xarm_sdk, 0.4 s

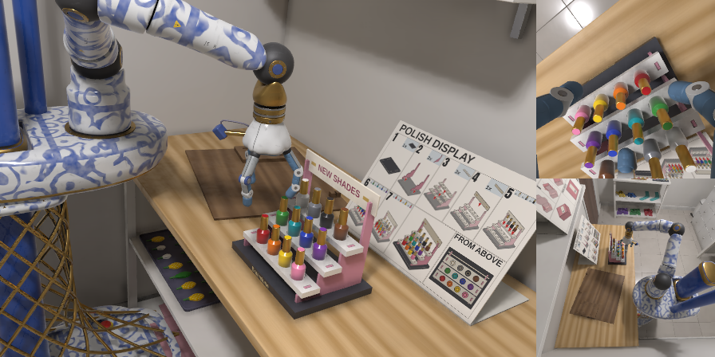R 276 -402 189, 4 2 -100, 89 45 4, 89, tips 0 -52 147, 46 26 147, -46 26 146. Base. Camera -201 -1143 626, 50 76 -42, 86 -51 10
arm.set_servo_cartesian([276.0, -401.6, 188.6, 177.7, 0.0, 116.5])
arm.set_gripper_position(533)
arm.move_thumb(0.0, -52.5, 146.7)
arm.move_index(45.6, 26.3, 146.7)
arm.move_middle(-45.5, 26.4, 146.4)
base.move(0.0, 0.0, 0.0)

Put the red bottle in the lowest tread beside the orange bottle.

arm.set_servo_cartesian([274.3, -418.0, 211.5, 178.5, 0.1, 132.5])
arm.set_gripper_position(538)
arm.move_thumb(0.0, -52.7, 146.7)
arm.move_index(45.9, 26.7, 146.7)
arm.move_middle(-45.9, 26.7, 146.4)
